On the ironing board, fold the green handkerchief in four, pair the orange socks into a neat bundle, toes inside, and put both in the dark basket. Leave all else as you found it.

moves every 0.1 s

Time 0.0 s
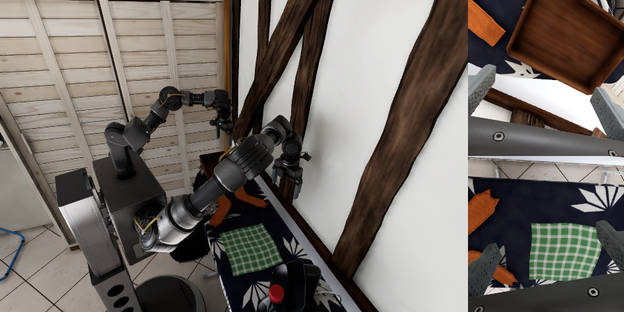C532 R554655437500600500560500420110e513585388 L485655542500600500440500580110e424588523

hold
R500498500 L500498500
R500495500e500495500 L500495500e500495500
R500490500e500490500 L500490500e500490500
R500484500e501484499 L500484500e500484501
R499479500e500479500 L499479500e500479501
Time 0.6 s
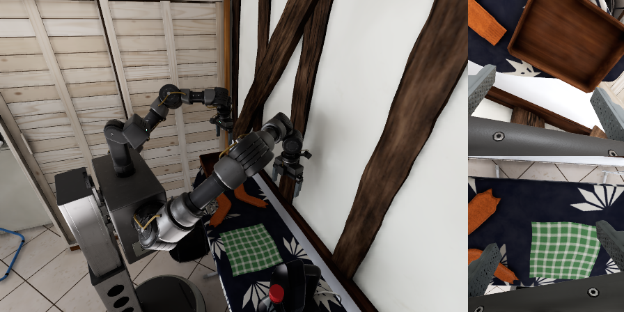C532 R554652437500600500560500420110e513581389 L485652542500600500440500580110e424584522

R499474500e499476500 L500474500e500476499
R500471500e497474502 L500471500e501474496
R500471500e498475502 L500472500e501475496
R500474500e499476501 L499474500e500476499
R499477500e500477500 L499477500e500477500
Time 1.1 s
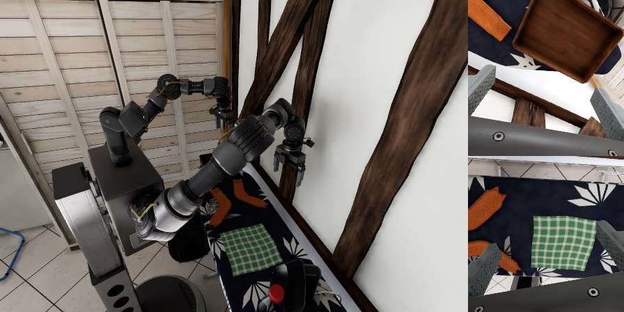C532 R554638437500600500560500420110e512569389 L485639542500600500441500580110e424572521

R500478500e500477500 L500477500e500477500
R500478500e500477500 L500478500e500477500
R500477500e500477500 L500477499e500477500
R499477499e500477499 L500478500e500477501
R499476500e500477500 L500476500e500477500
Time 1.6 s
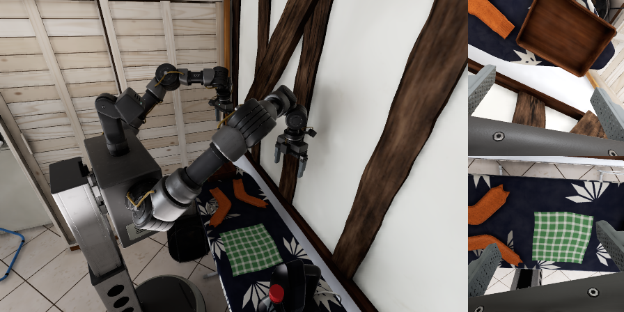C532 R554628437500600500560500420110e512558389 L485627541500600500440500580110e424561521

R500477500e500477500 L500477500e500477501
R500476500e500476500 L500476500e500476500
R500476500e500476500 L499476500e500476500
R500475500e500476500 L499475500e500476500
R500476500e500476500 L500475499e500476500
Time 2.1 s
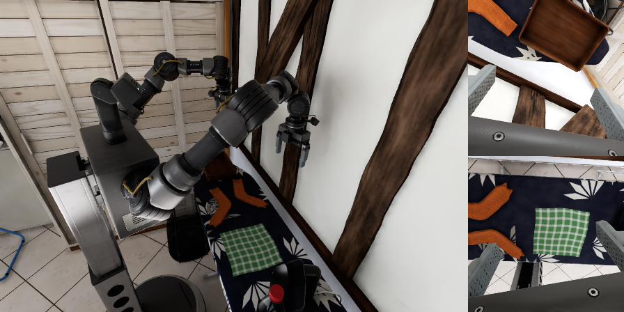C532 R554616438500600500560500420110e512547389 L485616542500600500441500580110e424550521

R500477500e500477499 L500477500e500476501
R500476500e500476500 L500476500e500476500
R500476500e500476500 L500476500e500476500
R499476500e500476499 L500477500e500476500
R499476500e500476499 L499477500e500476500
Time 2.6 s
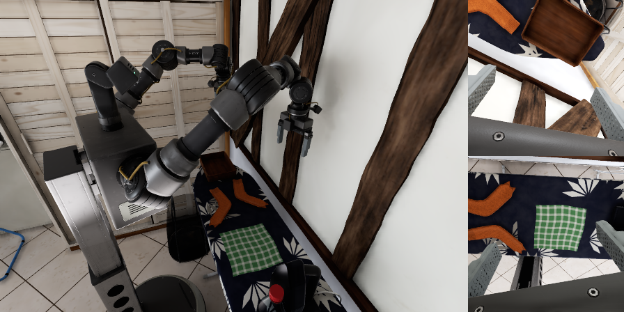C532 R554604438500600500560500420110e512535389 L485604541500600500440500580110e424538521

R500477500e500477499 L499477500e500477501
R500478500e501478499 L500478500e499477502
R500482500e503479498 L500482500e499479504
R500487500e503484497 L500487500e499483504
R500493500e502491498 L500492500e499491503
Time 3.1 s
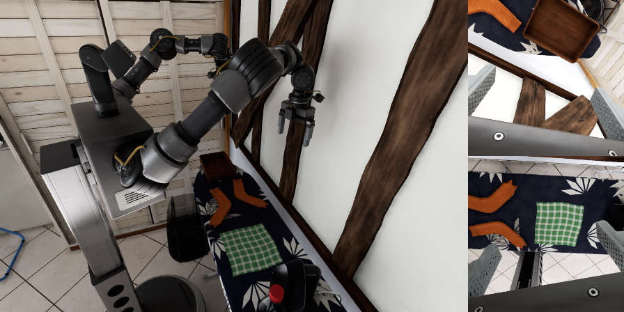C532 R554595437500600500560500420110e513525389 L485595541500600500440500580110e424527523

L500497500
hold
hold
R478515507500496500485
R457532515500492500470
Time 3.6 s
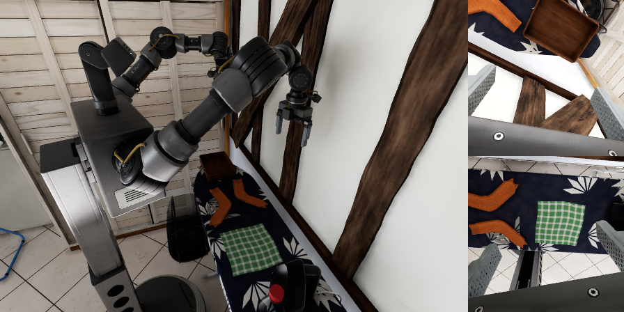C532 R549598439500600500562500422110e514525387 L485595542500600500440500580110e424527523

R442543520500489500500e512512485
R441544521500489500460e511513496
R441544521501488500470e510514506
R441544522501488500470e510516514
R441544522500489501500e508516523
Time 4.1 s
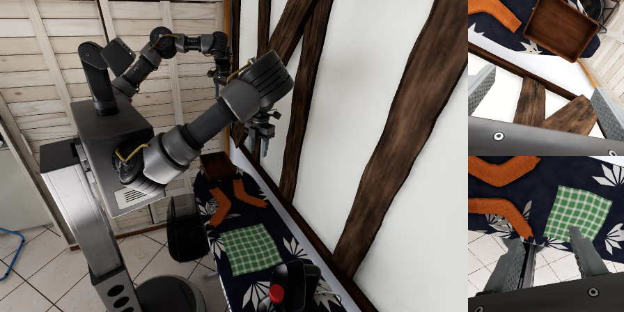C532 R521619448501600500576499435050e519531386 L485594541500600500440500580110e424527523

R441544521500489501483e506518533
R441544521500489501500e503519539
R445541519501489501500e500518540
R462528513e498513530
R484511506501497500500e499506513
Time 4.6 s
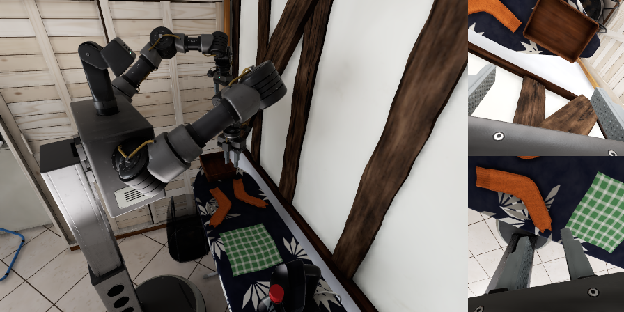C532 R497637456500600500585500447035e519539404 L485594542500600500440500580110e424527523

hold
R501499498
hold
B500500497
B499500489
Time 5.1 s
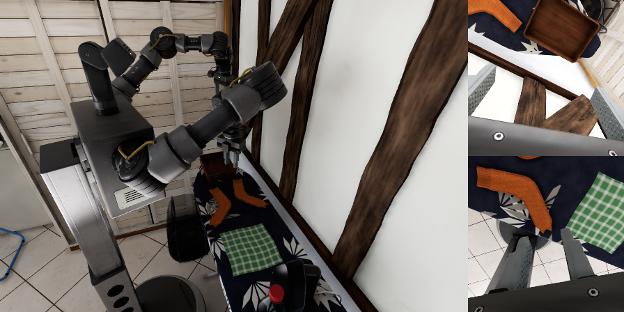C532 R498637455500600501585500447035e520539404 L486594541500600500441500581110e424527523

B498500476
B497500462
R501500496 L502499496 B496500450
B495500440
L502499496 B494500431
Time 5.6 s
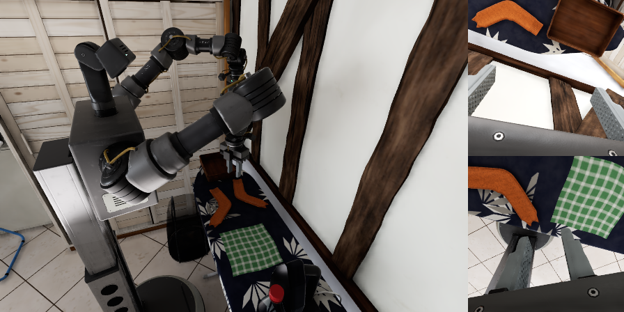C532 R501637436500600500575500434035e515539385 L504594523500600500455500589110e437527516

B494500424
R499499499 B493500421
B493500420
B493500419
B494500422
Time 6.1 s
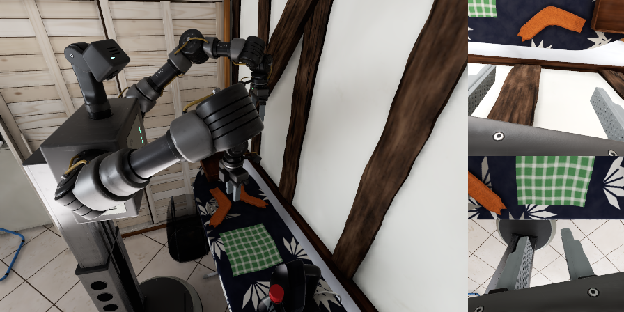C532 R500637402500600500553500415035e499539349 L527594485500600500482500598110e461527497

B494500427
R500500501 B494500434
B495500444
B496500455
L499500503 B497500468
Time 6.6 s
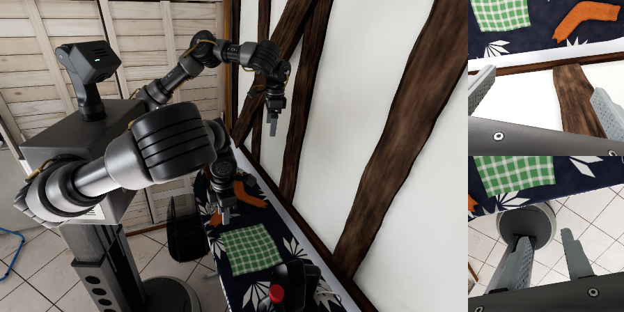C532 R493637379501600501535500406035e480539326 L536594454500600500502500600110e475527478

B498500480
R501500502
R501500503 L501500503
hold
hold
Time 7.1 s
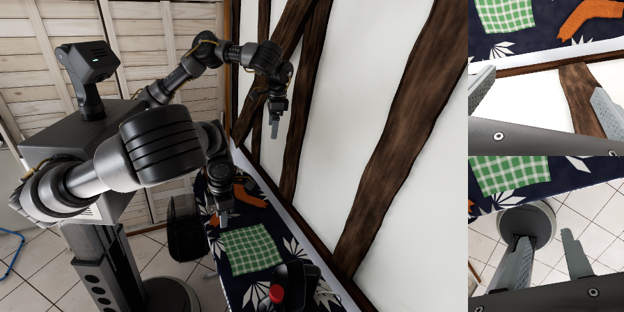C532 R492637377500600500532500405035e477539323 L537594452500600500504500600110e477527475

hold
hold
hold
hold
hold
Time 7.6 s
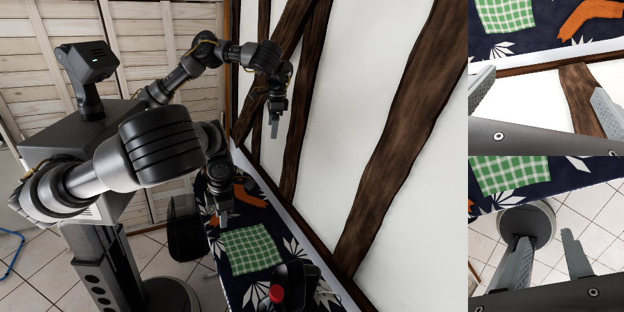C532 R492637377501600500532500405035e477539323 L537594451500600500504500600110e477527476

R501512506 L501524490500522499489e504505506
R502524512 L502548479500544498479e510512509
R504533515 L502565472500558498500e518524508
R506533516 L505565472499559497468e523532504
R505533515 L504565471500559497500e523536499
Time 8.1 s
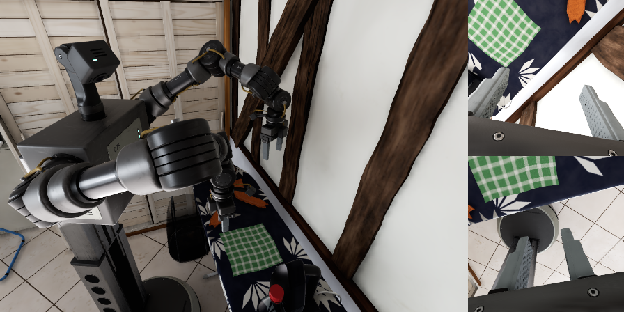C532 R494649383500600500532500405035e482547329 L538618441503600499572499569078e483535478

R503532515500500500500 L503564471500559496485e522537493
R502531515 L502563471501559496500e519537488
R502532515 L501563471502559496490e518540485
R503532515 L502563471502558495500e516541481
R504532515 L503564471503559495489e515547480
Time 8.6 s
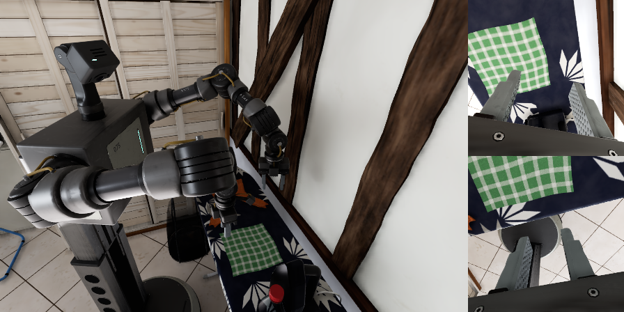C532 R495665390500600500532500405035e489559339 L540649427507600497597492479050e493554472

R504532515 L504564472503559495500e513551480
R504532515e509537513 L503564472504559495489e510553477
R503532515500501500500e508538512 L503563472504558494500e506552474
R502530514 L502560473504555494500e502552474
R502520509500500500500 L502539481503538496500e500537482
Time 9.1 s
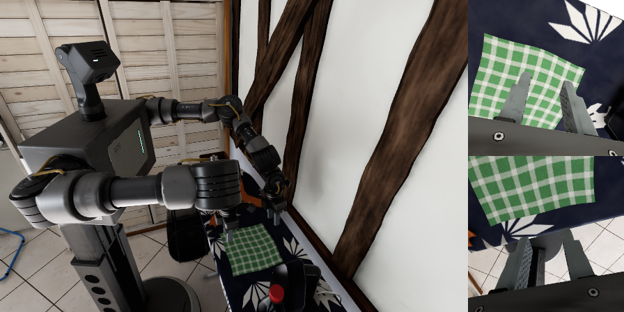C532 R496680397500600500532500405035e492575346 L542679414511599495538491408035e497579460

L501516493e500515493
L501500500e500500499
L498500501e501500502
hold
L500500500
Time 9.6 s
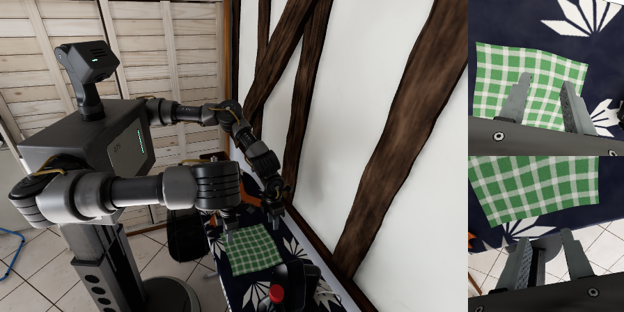C532 R496681398500600500532500405035e492577348 L542681413512599494532491406035e497583458

hold
hold
R504518501e502527497 L499518498503501500500e497520489
R508536502500501499500e503550494 L498535497505501501500e495538477
R509544501e501553498 L498544495506501502500e490547470
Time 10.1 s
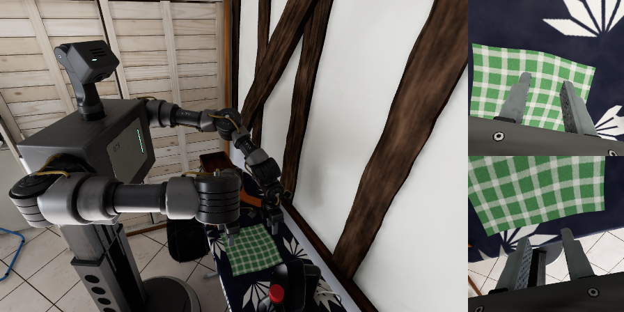C532 R498689398500600500531500405035e493586347 L541689412510599498531495405035e496590454

R509537499500501500500 L501536496505500501500e489541473
R505526500 L499526497504500501500e489530478
R501518501e498520499 L498518500502500500500
R499513502e498518497 L498513501
R499511500e498516498 L499511501
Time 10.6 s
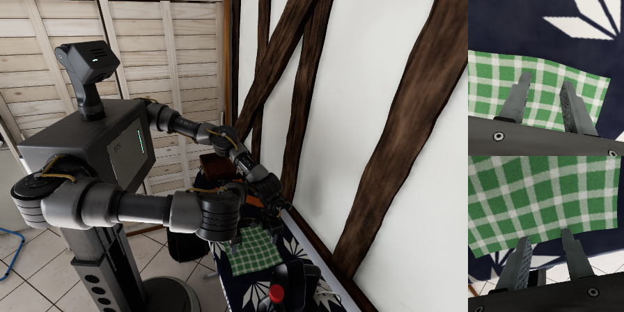C532 R500701398500600500531500405035e492599347 L541700412509600503531500405035e492603445

R501513500 L500513500
R501512500 L502512499
R500508500 L501508499
L499503500
hold
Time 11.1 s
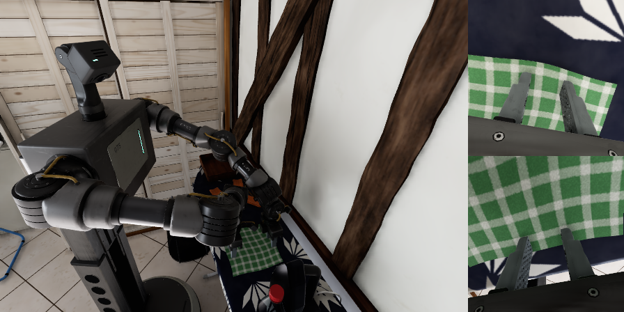C532 R500704398500600500531500405035e492603347 L542704411509600503531500405035e491607443

hold
hold
R501501500
R500502500 L500502500
R500503500 L500503500
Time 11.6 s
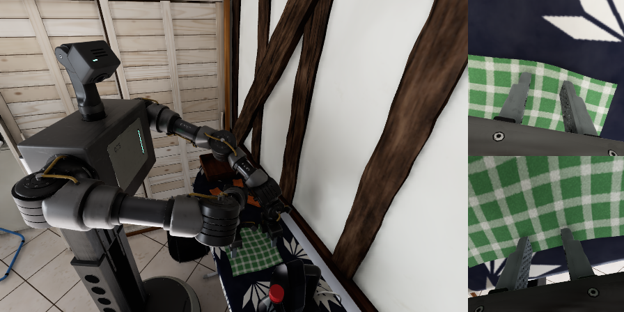C532 R500705398500600500531500405035e492603347 L542705411509600503531500405035e491607443

R499503500 L500503500
R500502500 L500502500
hold
hold
hold
R500502500 L500501500
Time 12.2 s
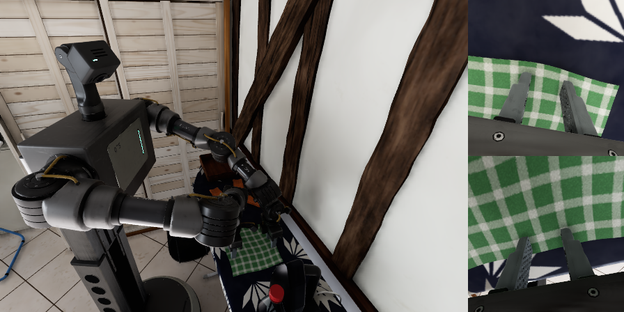C532 R500706398500600500531500405035e492604348 L542705411509600503531500405035e490608442

R500503500500500500492 L500503500500500500493
L499503500
R501501500 L499501500
R500500500500500500494 L500499500500500500493
hold
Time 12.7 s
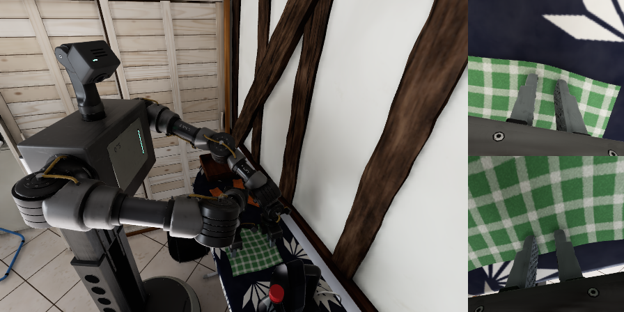C532 R500707398500600500531500405021e491604348 L542706411509600503531500405021e490609442

R499499500500500500493 L500500500500500500493
R500500500 L499500500
R500500500500500500495 L500500500500500500495
hold
R500500500500500500497 L500500500500500500497
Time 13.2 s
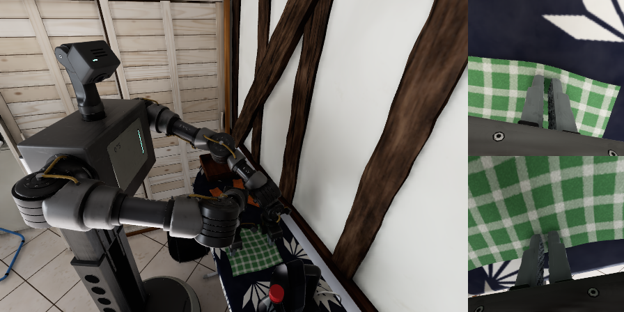C532 R500707398500600500531500405001e491604348 L542706411509600503531500405001e490609442

hold
hold
R499500500 L501500501
hold
hold
hold
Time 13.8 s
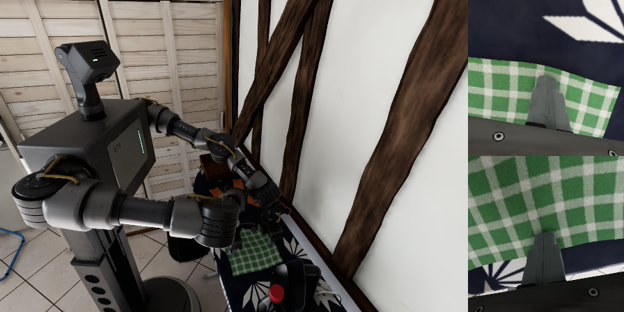C532 R500707398500600500531500405000e491605348 L542706412509600503531500405000e490609442

R500496500500500499517 L499496500500500500517
R500494500500500499534 L499494500500500500534
R500493500 L499493500
R499496500 L498496500
R499501500 L499501500
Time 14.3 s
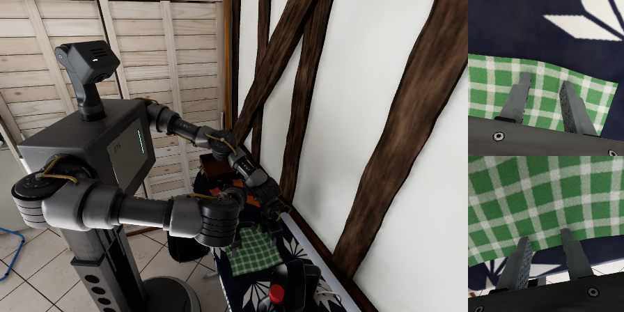C532 R500705398501600500531500405034e492603347 L541704412509600503531500405034e491607443

R500507500 L500507500
R500507500
hold
L500500500
hold
hold
